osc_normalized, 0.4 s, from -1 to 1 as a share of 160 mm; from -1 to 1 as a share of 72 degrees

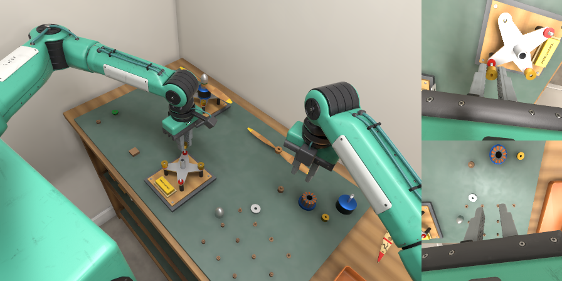R 563 -238 216, -1 0 -100, -2 -100 0, 25. L 524 99 113, -1 0 -100, -99 11 1, 18. Base. Camera 109 -305 769, 54 40 -74, 61 -79 1

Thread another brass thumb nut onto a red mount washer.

[0.000, 0.000, 0.000, 0.000, 0.000, 0.000, 0.55, -0.004, 0.001, -0.075, 0.000, 0.000, 0.000, 1.00, 0.000, 0.000, 0.000]
